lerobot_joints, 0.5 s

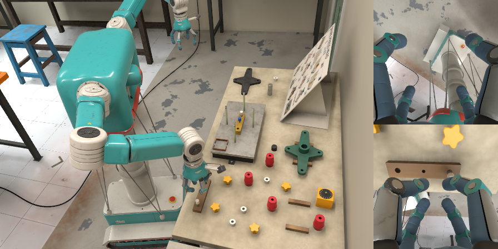R joints 82 99 -94 111 -80 68 -4, 380 -478 91, 0 2 -100, -87 -49 -1, 28, tips 0 -21 122, 20 0 123, 0 21 123, -21 0 123. L joints 99 91 -81 130 -69 86 39, 339 318 213, -1 0 -100, 95 -32 -1, 95, tips 0 54 123, 54 0 123, 0 -54 123, -54 0 123. Torso joints 396. Base. Camera 458 -1177 983, -9 75 -66, 99 1 -13
{"right_j1.pos": 81.9, "right_j2.pos": 99.4, "right_j3.pos": -94.2, "right_j4.pos": 111.1, "right_j5.pos": -79.9, "right_j6.pos": 68.3, "right_j7.pos": -3.8, "right_grip.pos": 22, "right_thumb_x.pos": 0.0, "right_thumb_y.pos": -20.6, "right_thumb_z.pos": 122.5, "right_index_x.pos": 20.4, "right_index_y.pos": 0.0, "right_index_z.pos": 122.7, "right_middle_x.pos": 0.0, "right_middle_y.pos": 20.7, "right_middle_z.pos": 122.8, "right_ring_x.pos": -20.7, "right_ring_y.pos": 0.0, "right_ring_z.pos": 123.1, "left_j1.pos": 99.2, "left_j2.pos": 91.2, "left_j3.pos": -81.4, "left_j4.pos": 129.5, "left_j5.pos": -68.8, "left_j6.pos": 86.1, "left_j7.pos": 38.8, "left_grip.pos": 75, "left_thumb_x.pos": 0.0, "left_thumb_y.pos": 54.4, "left_thumb_z.pos": 123.3, "left_index_x.pos": 53.7, "left_index_y.pos": 0.0, "left_index_z.pos": 123.4, "left_middle_x.pos": 0.0, "left_middle_y.pos": -53.7, "left_middle_z.pos": 123.4, "left_ring_x.pos": -53.7, "left_ring_y.pos": 0.0, "left_ring_z.pos": 123.4, "t1.pos": 395.7, "forward.pos": 0.0, "left.pos": 0.0, "turn_left.pos": 0.0}

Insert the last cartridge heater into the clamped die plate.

{"right_j1.pos": 80.4, "right_j2.pos": 101.3, "right_j3.pos": -94.8, "right_j4.pos": 110.8, "right_j5.pos": -81.0, "right_j6.pos": 67.7, "right_j7.pos": -4.7, "right_grip.pos": 22, "right_thumb_x.pos": 0.0, "right_thumb_y.pos": -20.3, "right_thumb_z.pos": 122.5, "right_index_x.pos": 21.2, "right_index_y.pos": 0.0, "right_index_z.pos": 122.6, "right_middle_x.pos": 0.0, "right_middle_y.pos": 20.8, "right_middle_z.pos": 122.7, "right_ring_x.pos": -20.3, "right_ring_y.pos": 0.0, "right_ring_z.pos": 123.1, "left_j1.pos": 99.2, "left_j2.pos": 91.3, "left_j3.pos": -81.4, "left_j4.pos": 129.5, "left_j5.pos": -68.8, "left_j6.pos": 86.2, "left_j7.pos": 38.9, "left_grip.pos": 76, "left_thumb_x.pos": 0.0, "left_thumb_y.pos": 54.6, "left_thumb_z.pos": 123.3, "left_index_x.pos": 54.1, "left_index_y.pos": 0.0, "left_index_z.pos": 123.4, "left_middle_x.pos": 0.0, "left_middle_y.pos": -54.0, "left_middle_z.pos": 123.4, "left_ring_x.pos": -54.1, "left_ring_y.pos": 0.0, "left_ring_z.pos": 123.4, "t1.pos": 395.7, "forward.pos": 0.0, "left.pos": 0.0, "turn_left.pos": 0.0}
